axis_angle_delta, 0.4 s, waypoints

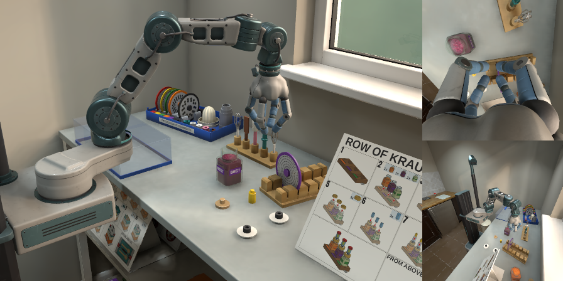R 615 -170 188, 4 4 -100, 45 -89 -2, 27, tips 0 -23 157, 23 0 157, 0 23 157, -23 0 157. Base. Camera -302 -1128 701, 55 74 -39, 80 -60 -1

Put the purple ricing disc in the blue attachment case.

position: 0.0 -9.5 -2.2; rotation: -0.24 0.23 0.94 9.6; gripper: 2.5; thumb: 0.0 0.1 0.0; index: 0.0 0.0 0.0; middle: 0.0 -0.1 0.0; ring: -0.1 0.0 0.0
base: 0.0 0.0 0.0
